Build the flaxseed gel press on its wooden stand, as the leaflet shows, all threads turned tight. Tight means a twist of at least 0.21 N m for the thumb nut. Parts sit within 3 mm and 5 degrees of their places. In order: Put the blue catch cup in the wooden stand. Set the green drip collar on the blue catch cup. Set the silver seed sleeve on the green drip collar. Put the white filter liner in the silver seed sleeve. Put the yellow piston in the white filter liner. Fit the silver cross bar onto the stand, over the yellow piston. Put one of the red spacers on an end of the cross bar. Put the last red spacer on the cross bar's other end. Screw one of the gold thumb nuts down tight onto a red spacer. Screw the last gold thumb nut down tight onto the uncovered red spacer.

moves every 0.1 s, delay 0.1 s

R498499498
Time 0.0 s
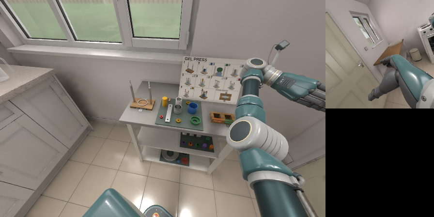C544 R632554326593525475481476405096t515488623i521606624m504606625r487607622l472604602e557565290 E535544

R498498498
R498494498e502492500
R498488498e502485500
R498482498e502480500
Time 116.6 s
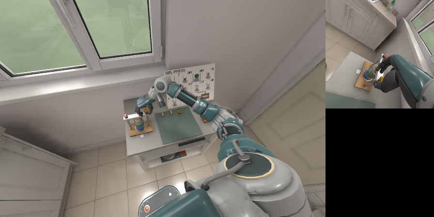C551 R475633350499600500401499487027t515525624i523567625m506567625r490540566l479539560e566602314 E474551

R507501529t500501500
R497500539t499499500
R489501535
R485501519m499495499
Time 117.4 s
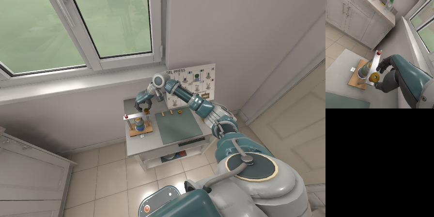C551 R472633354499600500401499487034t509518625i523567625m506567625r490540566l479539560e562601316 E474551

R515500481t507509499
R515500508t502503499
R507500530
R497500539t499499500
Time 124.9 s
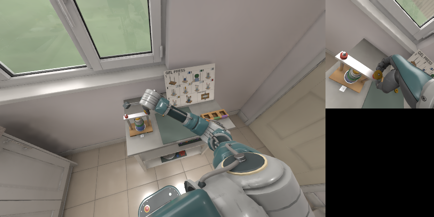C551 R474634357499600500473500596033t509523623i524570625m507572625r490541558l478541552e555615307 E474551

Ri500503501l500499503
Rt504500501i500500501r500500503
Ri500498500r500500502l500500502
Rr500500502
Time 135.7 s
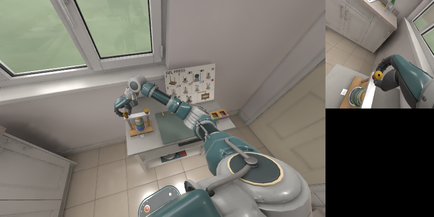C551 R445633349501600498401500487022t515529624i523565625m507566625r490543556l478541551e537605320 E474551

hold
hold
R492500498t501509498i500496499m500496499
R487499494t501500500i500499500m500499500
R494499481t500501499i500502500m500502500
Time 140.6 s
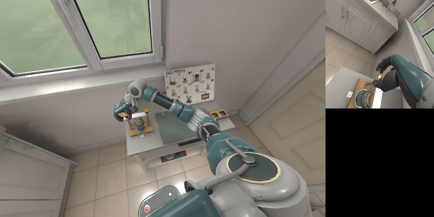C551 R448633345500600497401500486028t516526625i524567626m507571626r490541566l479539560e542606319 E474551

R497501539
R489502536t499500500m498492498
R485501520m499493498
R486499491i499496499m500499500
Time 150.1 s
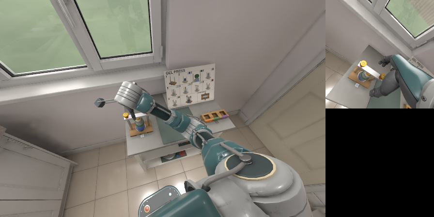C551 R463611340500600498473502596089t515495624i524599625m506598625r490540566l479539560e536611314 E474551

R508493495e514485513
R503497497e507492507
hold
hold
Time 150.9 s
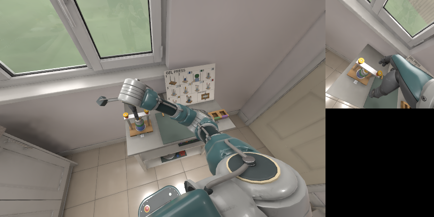C551 R465609339501600498473502596089t515494624i524599625m506599625r490540566l479539560e539607318 E474551

hold
hold
hold
hold
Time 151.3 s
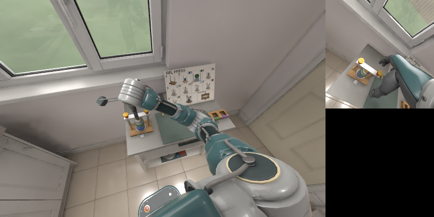C551 R465609339501600498473502596089t515494624i524599625m506599625r490540566l479539560e539607318 E474551

done
